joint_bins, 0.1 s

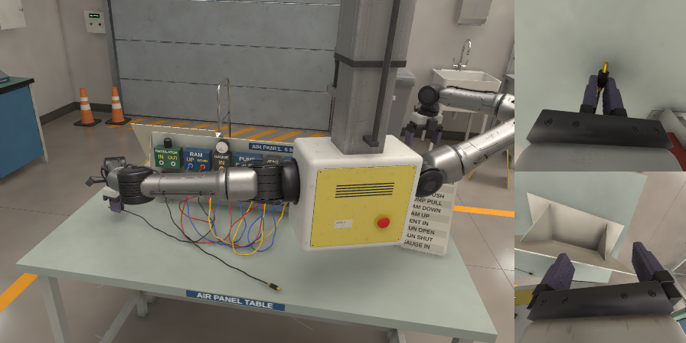R joints 8 114 8 127 119 -89 36, 327 -402 328, 0 0 -100, 0 -100 0, 94. L joints 65 79 -78 64 87 -74 51, 438 728 53, 4 8 -100, 91 -41 1, 13. Torso joints 325. Base. Camera -921 420 828, 89 -15 -43, -15 -99 3

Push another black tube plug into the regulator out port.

128 128 128 128 128 128 128 255 130 131 130 136 127 123 118 0 128 128 128 128
